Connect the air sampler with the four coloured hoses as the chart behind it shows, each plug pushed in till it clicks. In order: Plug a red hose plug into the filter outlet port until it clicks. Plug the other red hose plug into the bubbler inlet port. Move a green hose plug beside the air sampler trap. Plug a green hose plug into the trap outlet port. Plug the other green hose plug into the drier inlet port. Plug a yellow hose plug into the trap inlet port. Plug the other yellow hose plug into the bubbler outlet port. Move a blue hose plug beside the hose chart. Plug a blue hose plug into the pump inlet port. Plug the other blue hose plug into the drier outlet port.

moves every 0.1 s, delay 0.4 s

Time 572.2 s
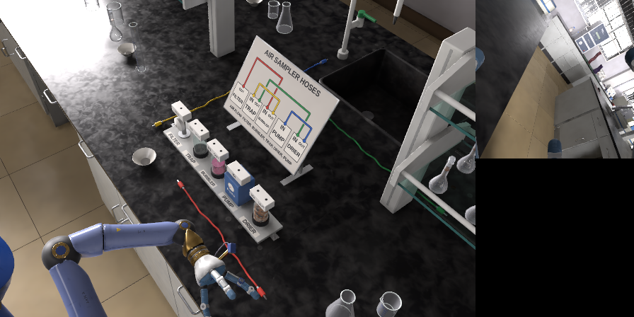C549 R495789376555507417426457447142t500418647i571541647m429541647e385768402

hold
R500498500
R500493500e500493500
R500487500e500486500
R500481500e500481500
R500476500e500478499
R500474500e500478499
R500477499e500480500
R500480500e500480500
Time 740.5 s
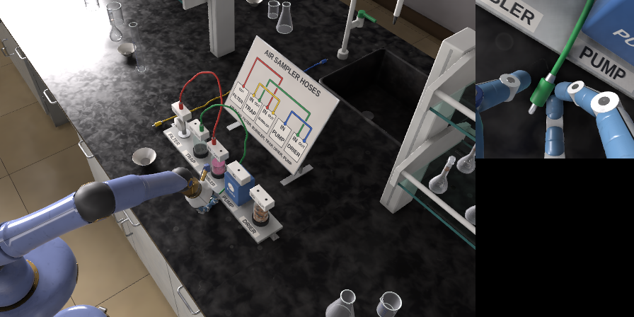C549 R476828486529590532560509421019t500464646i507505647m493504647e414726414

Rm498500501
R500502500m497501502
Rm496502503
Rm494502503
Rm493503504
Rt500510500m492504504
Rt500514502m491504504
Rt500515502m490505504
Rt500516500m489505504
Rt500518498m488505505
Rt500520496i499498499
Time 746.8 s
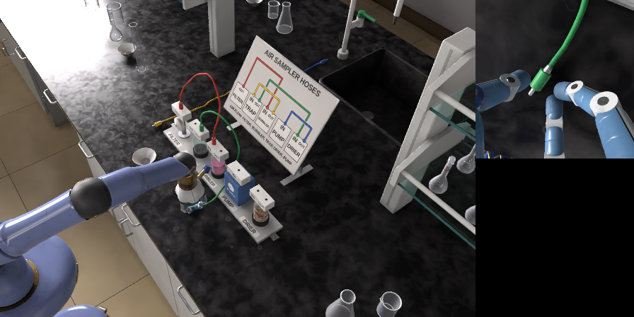C549 R463821478501599512538510408019t500464647i507504647m492504647e413725415

hold
hold
R500504500
R500511501
R499515502
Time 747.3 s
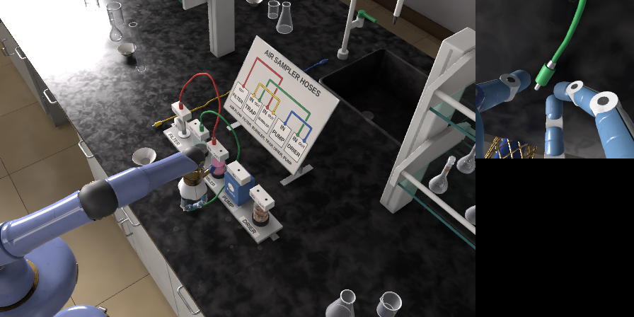C549 R462820478492599507532509406019t500464647i507504647m492504647e415730418

R499516502
R499514502
R499511501500500500500
R499507500
hold
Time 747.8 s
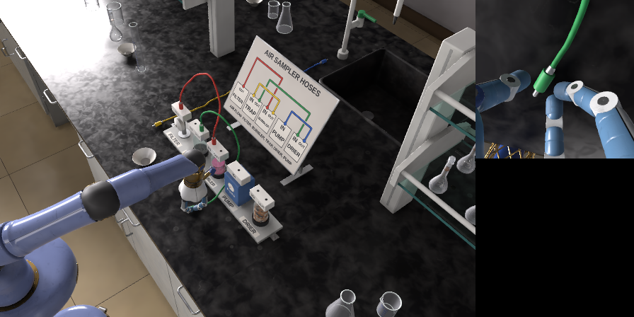C549 R462824479492599507532509406019t500464647i507504647m492504647e416732419

Ri500501500
Ri500502500
Rt500502500
R500501500t500515502i501503501
Rt500515502m502501500
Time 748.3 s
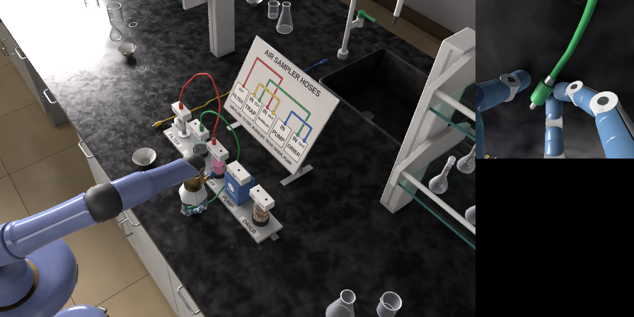C549 R462828479492599507532509406018t500464647i507503646m492504647e416735419

Rt500517500i501504502
Rt500519497
Rt500522494i500502502m502499500
Rt500524492i501499501m502496499
Rt500527488i501494500m502491498
Rt500530483i501489499m502486496
Rt500531480i502484497m502481493
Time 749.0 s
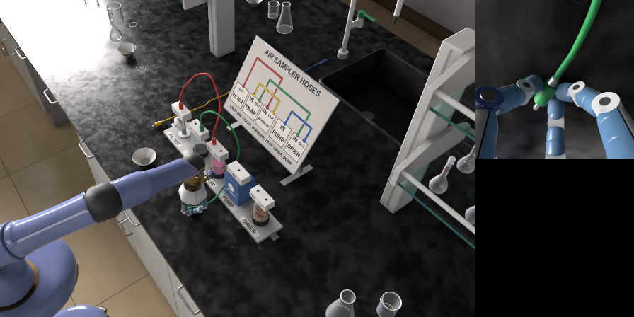C549 R461828480492599507532509406010t500479649i507506647m493506647e416735420

Ri500481495m504479491
Rt500530480i499480494m505479491
hold
hold
R500501499
R500499499
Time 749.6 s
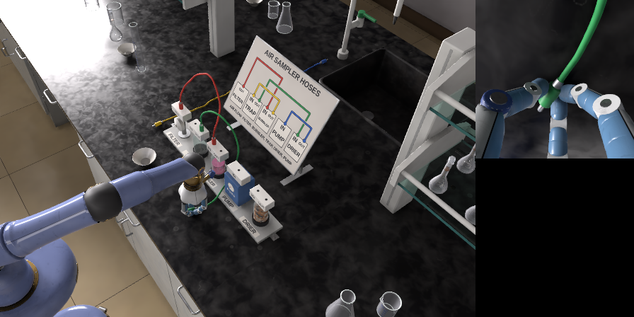C549 R461828480492599507532509406010t500485649i507510648m493510648e416735419

R500496499
R500491499
R495486498500501498500
R486483495500501495500
R477474490499501489500
R469465485499502484500
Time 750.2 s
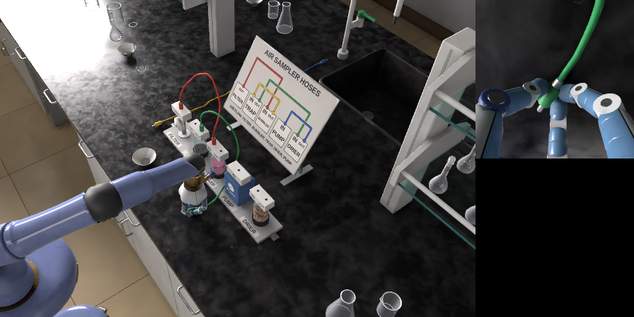C549 R462828479492599507532509406010t500484649i507509647m493509647e416734419

R466457483499502480500e448429492
R469451482499503479500e437433497
R474446484500504478500
R481444486500504477500
R488441488500504477500
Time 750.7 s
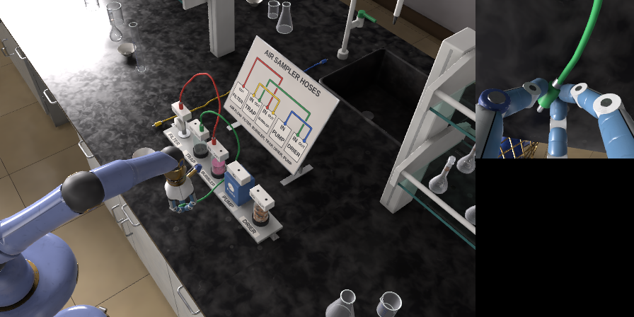C549 R455818476505600506531504405010t500484649i507509647m493509647e406713414

R494441490500505477500
R502441491500506476500
R511442494501505476500
R525450497502505477500
R540462500503505477500
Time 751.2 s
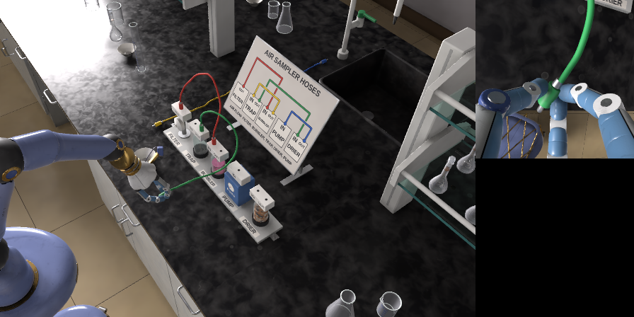C549 R441787467549587504523492403010t500484649i507509647m493509647e370685412

R552479504503505477500
R557497508503504477500
R559511511504503478500
R558519512504502479500
R556524512504502481500
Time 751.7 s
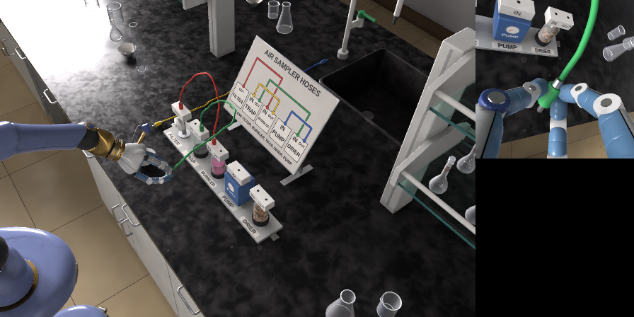C549 R451758464581559500509488401010t500484649i507509647m493509647e356680410

R555527512504501482500
R555529510504501483500
R554531507503500485500
R548530506502500488500
R540528504502500492500
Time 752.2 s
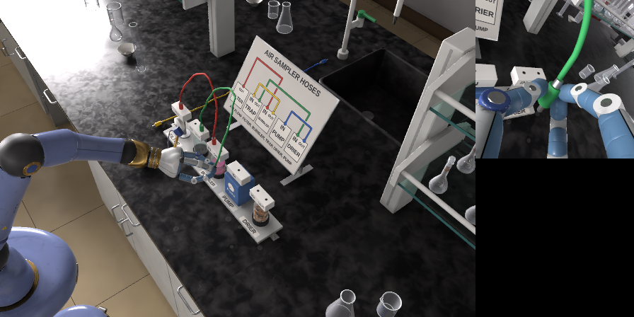C549 R483763468596526496498493400010t500484649i507509647m493509647e383694422

R531524502501499495500
R522519500500499497500
R513512500
R505505500
hold
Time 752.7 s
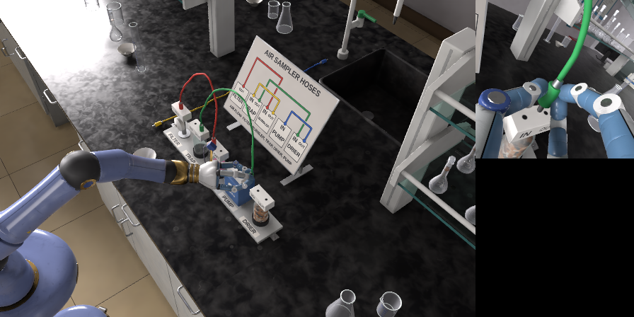C549 R510778472600504495495500400010t500484649i507509647m493509647e405720432

hold
hold
R496506501501500502500
R492511501502500504500
R495511500501500504500
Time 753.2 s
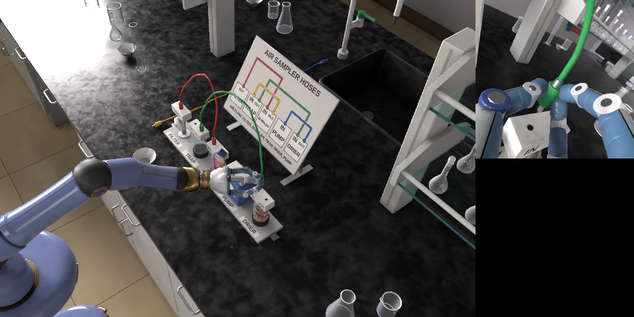C549 R516783472600502496496500400010t500484649i507509647m493509647e409728433

R500509499
R503506499500500501500
R503504499500500501500
R501504499499500503500
R501504500498500504500
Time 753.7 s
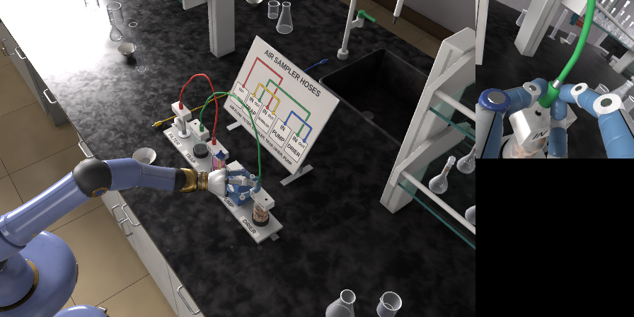C549 R514787472600507496496501400010t500484649i507509647m493509647e409728433

R502503500497500504500
R502504500498500505500
R501504499498500504500
R501505499
R501506499499501500500
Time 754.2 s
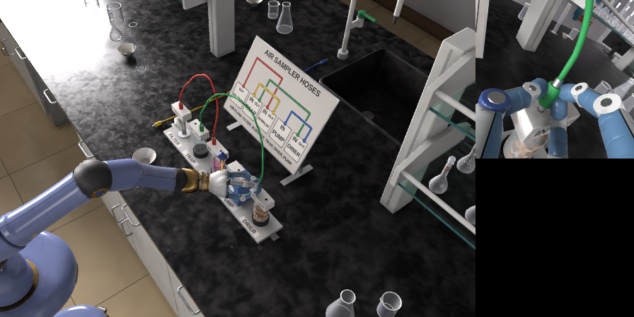C549 R514789472599511496496499400010t500484649i507509648m494509647e409728433

R500506499499500497500
R500506499
hold
hold
hold
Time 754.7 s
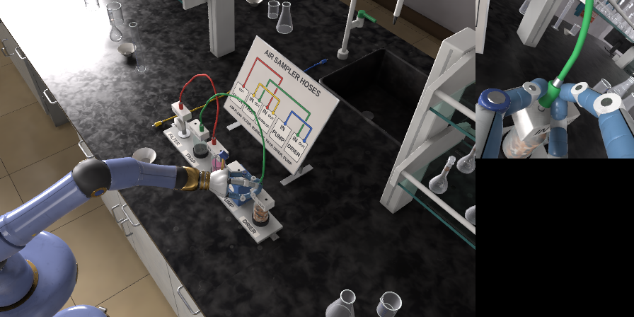C549 R515789472599513495495497400010t500484649i508509648m494509647e409727433

R500504500500500498500
R500503500500500496500
hold
R501502500500500501500t500508496i498491498m498491500
R502502500500500503500t500512494i498487496m497486499
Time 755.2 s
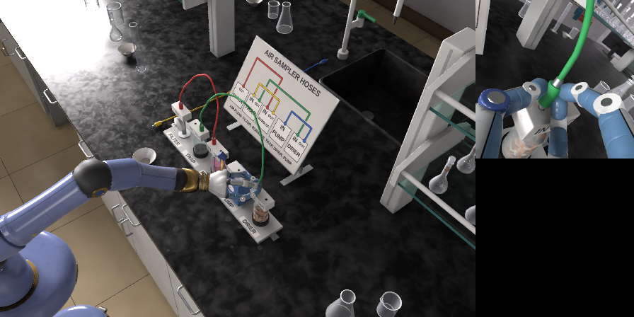C549 R514789472599510496496497400010t500484649i508509648m494509647e409728433

R502502500500500504500t500516491i497483494m497483498
R503502500500500505500t500522488i496480492m498482497
R503503501500500506500t500528484i495479491m498482496
R503503501500501506500t500531482i493478490m499482495
R503503500500501505500
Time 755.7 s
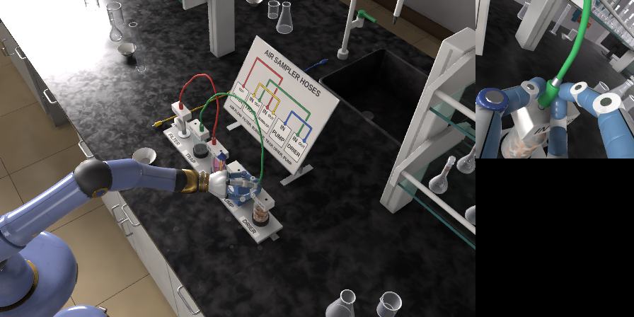C549 R514789472599509496496497400010t500482649i508508648m494508647e409729433

hold
R502504501499499500500t500509497i498496499m499495499
R501505501498499497500t500515495i498494498m498493498
R501505501498500496500t500521492i497492497m497490497
Rt500525490i496488496m496486496
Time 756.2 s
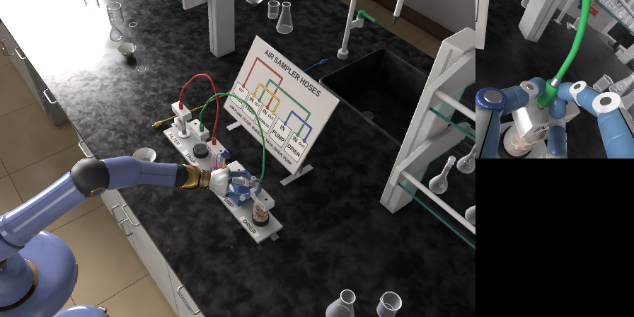C549 R515789472598518495495497400009t500482648i508506647m494507647e408726432

R501504501t500528487i495483494m497483495
Rt500530483i494479492m499482495
hold
hold
R501503500
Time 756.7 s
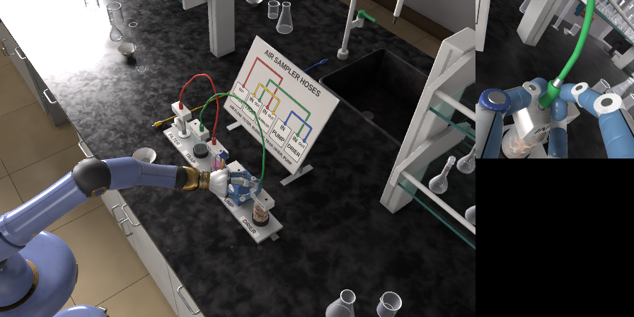C549 R514789472599514495496495400010t500483649i508509648m493509647e408727433

R501502500t500508495i499490498m500490500
Rt500511492i499486496m500485500
R501501500t500514490i498482494m500481499
R502501500t500519487i497480493m501480497
Rt500526484i495479491m501480495
Rt500530483i493479490m500481493
Rt500503498i497499499m496498498
Rt500484498i496498498m491499499
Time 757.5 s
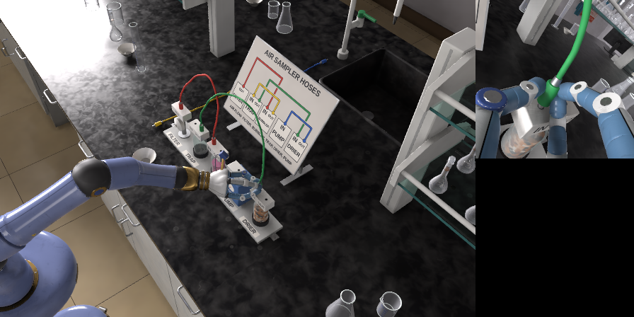C549 R514789472599514495495495400010t500481648i508507648m494507648e408727433

Rt500487497i495496498m489497499
Rt500488496i495493497m490493498
Rt500494500i495492497m492491499
Rt500500502i497493497m495489501
R500503503t500502503i499494498m500488501
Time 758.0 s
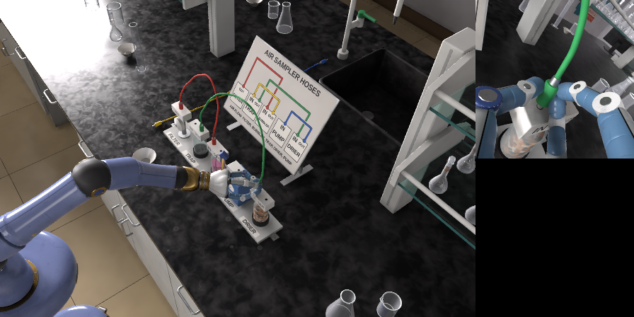C549 R515789472599514495495495400012t500478647i508506647m493507647e408727433

Ri501496499m505487499
Rt500502501i502499500m506489499
Ri502502500m506491499
Ri500505500m504493498
Ri498506500m502495497
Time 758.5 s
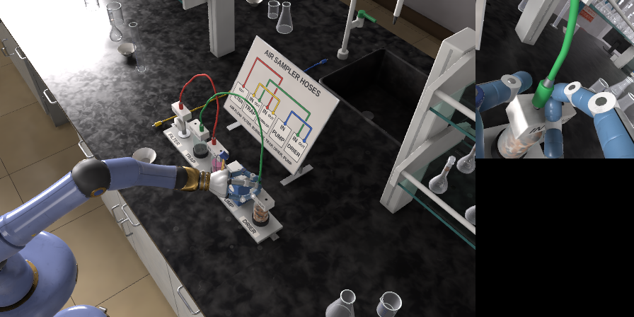C549 R515789471599514494495494400016t500467646i506501646m491503646e408727433

Ri498502500m496497498
Rm489500500
R501499503500499499500i498498500m487499500
R501497501498499499500m487498499
R501496499497499499500m489495499
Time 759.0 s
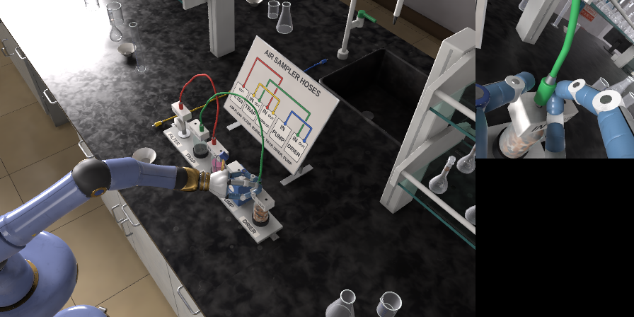C549 R514790471599514494495494400015t500469647i509505647m496503648e408727433

R501496499496499498500i499498499m493493499
R500496500495499497500m501493501
R500496500495499498500m509495500
R501495500495500498500i500501500m512500500
R501495499495500497500i500501500m515504500
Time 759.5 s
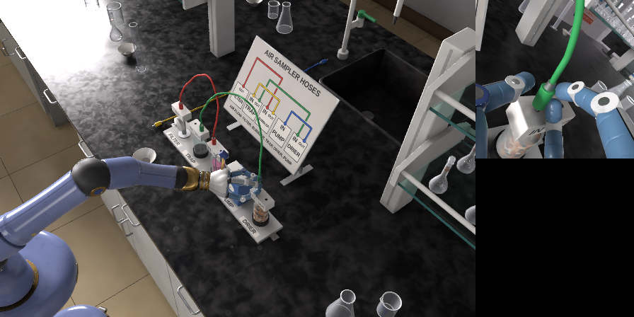C549 R515788472599513495496492400019t500469647i507505647m488505646e408726433

R500496499496499497500m517505497
R500496498496499498500t500501500m509502498
R500496499496500498500t500502500m500499498
R500497503497500499500i497499499m496497498
R501498505498500499500t500502499
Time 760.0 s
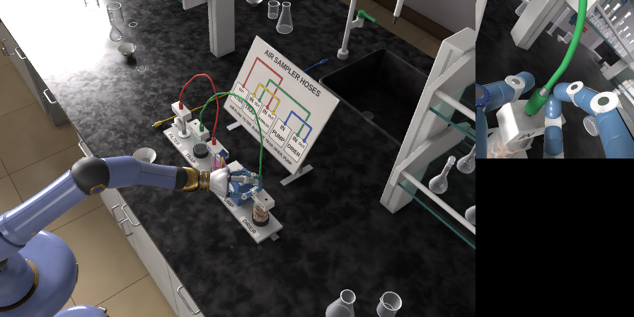C549 R515786471600508495497482402016t500468647i507504647m493504648e407726434

Rm498499499
hold
hold
hold
R498500500
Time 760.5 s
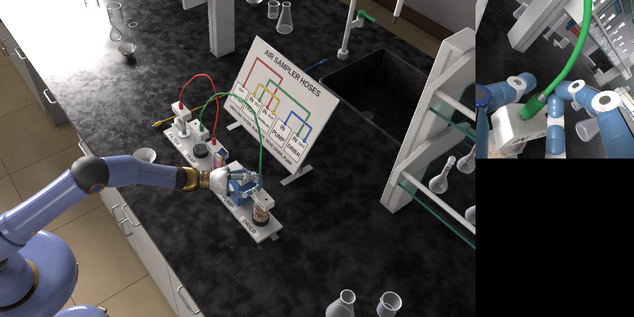C549 R515784472600505495497476403015t500470647i508504647m494504647e407726435

R496500500
hold
hold
R499500500
hold
Rt500510500
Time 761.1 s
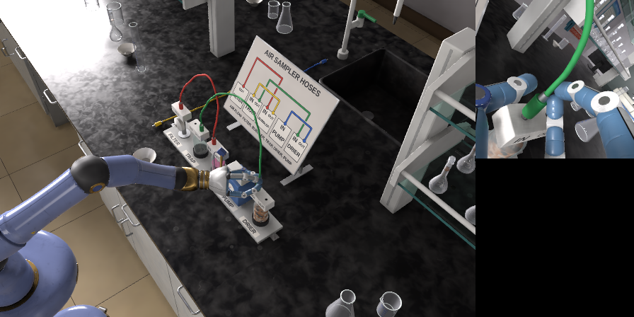C549 R515784472600505495497476403015t500471646i508504647m493504647e407726435

Rt500515500
hold
hold
Rt500507499
Rt500509499
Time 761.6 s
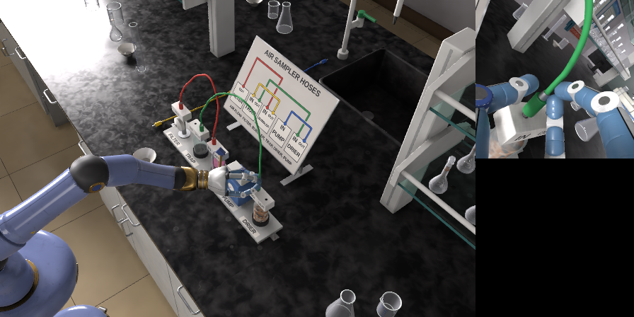C549 R514784472600505495497476403012t500476647i508504647m493504647e407726435

Rt500511498
Rt500511496m500497499
Rt500510495m501495499
Rt500508493m501492498
Rt500506492m502490497
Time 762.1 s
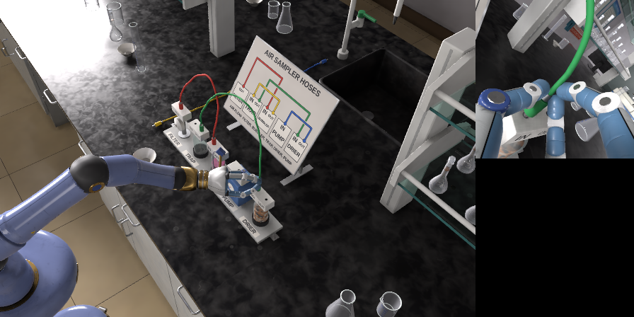C549 R514784472600505495497476403006t500486648i508507648m493506647e407726435

Rt500505492m502488497
hold
R500500500
hold
R501502500
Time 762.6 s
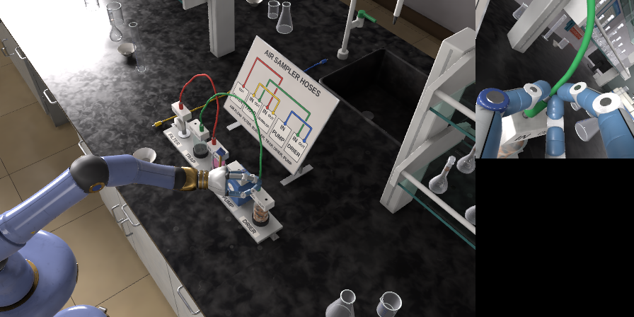C549 R514784472600505495497476403006t500486645i507507647m493505647e407726435

R501504500
R501506500t500500505m500501500
R501508501t500505504m500502499
R500510501t500510502m499502499
R501510500t500507503m496499499
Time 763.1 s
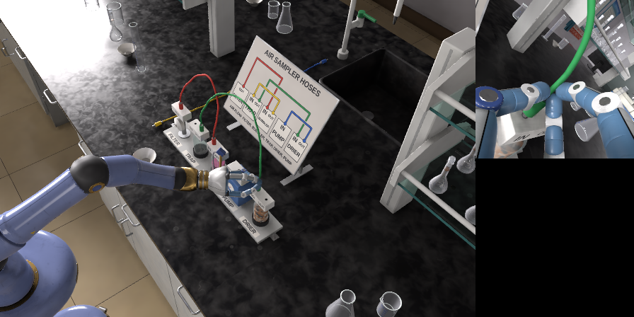C549 R514784472600505495497476403005t500486643i508506647m493503647e407726435

R501512499t500503502m494495500
R501514498t500498501m492490500
R501514498499500502500
R501515499
hold
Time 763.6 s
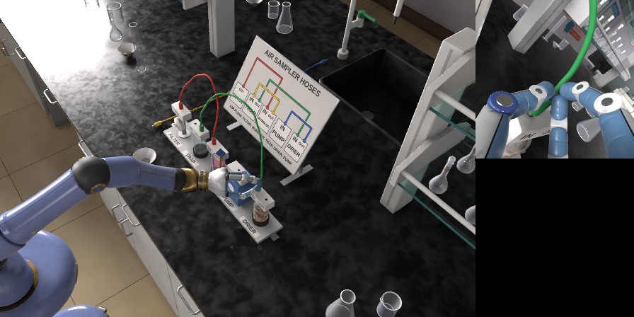C549 R514786473600504496497477403006t500491648i509510649m495509646e407728436

hold
hold
hold
hold
R502510499
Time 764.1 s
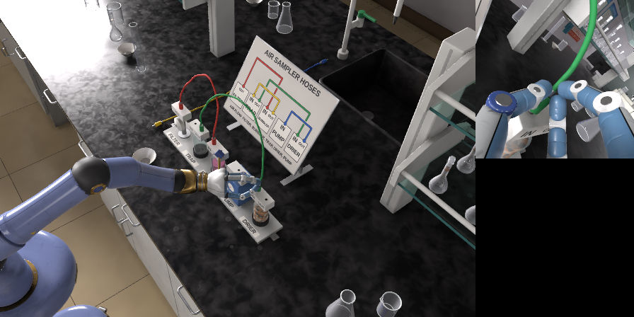C549 R514786472600502496496477403005t500488649i510507648m495507645e408729436

R502505499
R502502499
R502499499
Rt500498495m499497503
R503500500t500491497m501495502
Rt500489497m503493501
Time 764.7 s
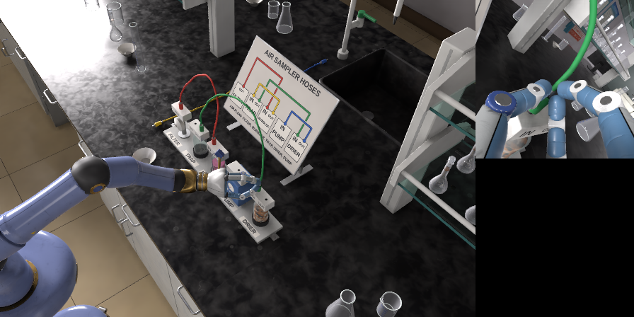C549 R514786472600504496497476403005t500487649i509506648m494506645e407728436

Rt500496498m500494501
Rt500504500m498494500
Rt500493500m495495499
Rt500492501m493496498
R501501501m489498499
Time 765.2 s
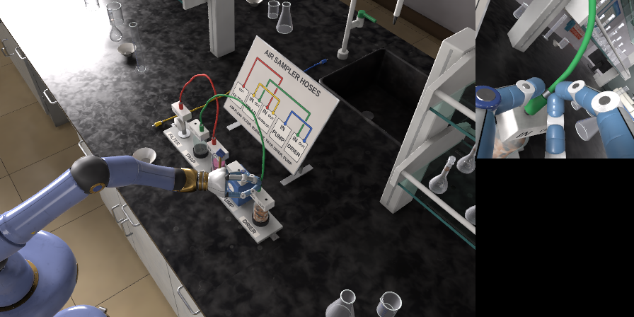C549 R514785472600505495497476403009t500478646i509504647m495504647e407727435

Rm488498499
Rm489499500
Rm490498503
Rm494497504
Rm504493501
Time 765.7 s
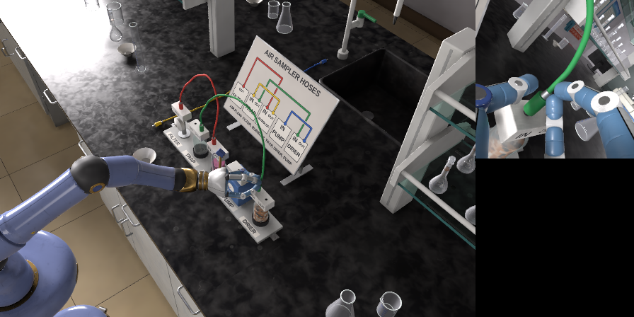C549 R514785472600505496497476403013t500472646i507504647m493504645e407727435

Rm508493500
Rm510495500
Rm512497498
Rm514496495
Rm512495492
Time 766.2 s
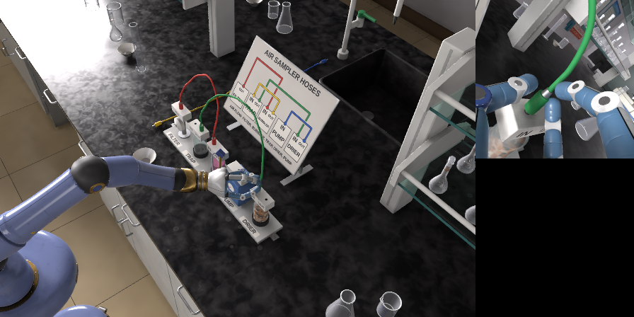C549 R514785472600505495497476403018t500472646i508505647m487505648e407727435

Rm503498496
Rm498499498
R500499500m497500500
R501497497m497500500
R502497497
R502498500
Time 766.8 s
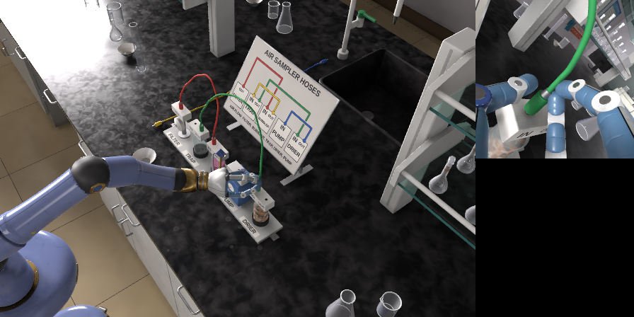C549 R514786472600505496497476403012t500472646i509504647m497504647e407727435

R501499503
hold
hold
hold
hold
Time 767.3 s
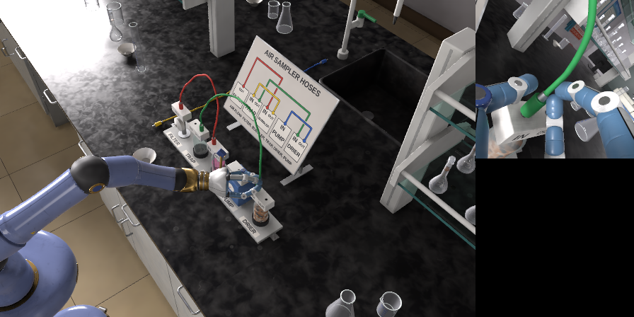C549 R515784471600505496497476403014t500472646i508505647m493504647e407726435

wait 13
Rt500509500m501499499
Rt500514500m502499499
hold
Rm502499500
Rt500505500
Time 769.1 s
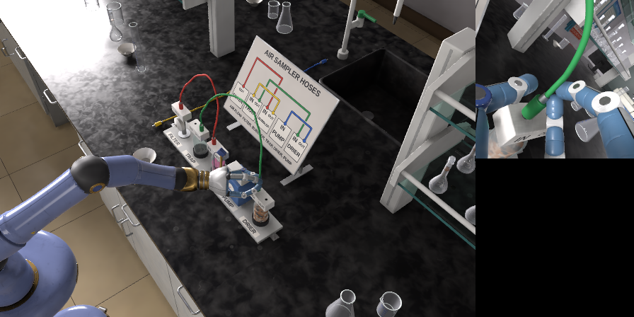C549 R515784472600505496497476403015t500472646i508505647m493504647e407726435

Rt500507499m501498500
Rt500509499
Rt500510497m500497498
Rt500510496m500495497
Rt500509495m500493496
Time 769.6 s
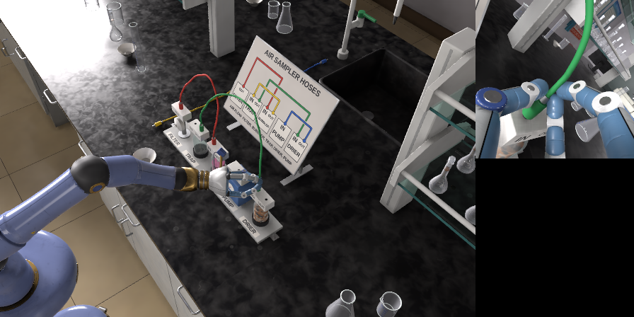C549 R515784472600505496497476403007t500484647i508506648m493504647e407726435

hold
hold
hold
R500501500
R500503500
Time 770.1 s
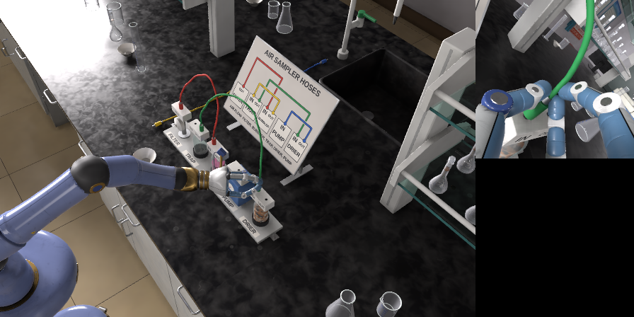C549 R515784472600505496497476403006t500488648i509508648m493506647e407726435

R500505500
R500507500
R500509500t500498499m500496501
R500511500t500497499m500494502
R500512500t500497499m501491501
R500511500t500500498m497490501
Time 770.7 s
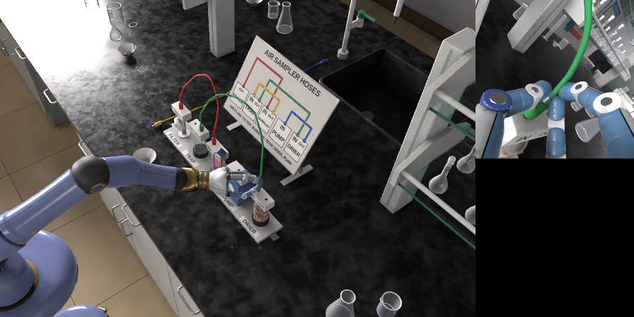C549 R515785472600504496497476403006t500488647i509508648m493506646e407727435

R499510501t500503498m494490501
R499510501t500507499m491491500
hold
R499510501
Rt500503499m497500499
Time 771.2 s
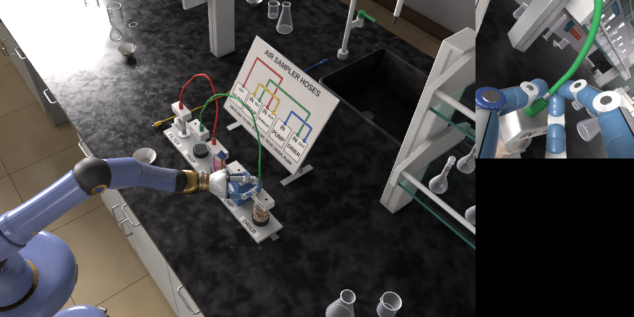C549 R515787472600504495496476403006t500483646i510506648m497504647e408729436

Rt500505498m494499499
R500509501t500506497m492498499
R500506500t500507497m490495499
R499503499t500507497m488491500
R499500499t500507497m488488502
